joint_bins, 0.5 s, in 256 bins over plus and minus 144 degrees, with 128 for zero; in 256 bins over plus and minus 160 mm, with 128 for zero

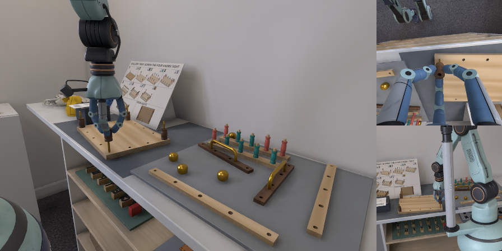R joints -33 14 130 -9 29 -14, 286 198 89, 0 0 -100, 58 81 0, 16, tips 0 -16 146, 14 8 146, -14 8 146. Torso joints 280. Base. Camera 33 -362 284, 69 66 -30, 70 -71 3

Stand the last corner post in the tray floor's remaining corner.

128 133 129 126 123 130 3 128 128 128 128 128 128 128 128 128 128 128 128 128
